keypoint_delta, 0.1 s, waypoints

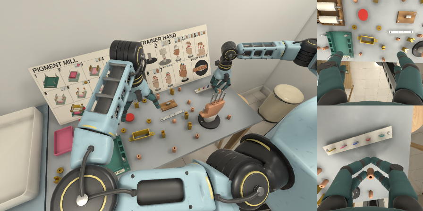R 311 625 607, 2 100 -8, 99 0 14, 0, tips 18 -5 131, 19 8 131, -19 16 131, -19 -14 131. L -85 441 335, 0 100 0, 91 0 41, 112, tips 19 66 131, 19 -66 131, -19 -66 131, -19 66 131. Base. Camera 676, -3 79 62, 100 3 0

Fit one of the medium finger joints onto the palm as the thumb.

R489480490499501496506500503t500502498i500496499m500495498r500505498 L500500500499501500499501500 B500499500
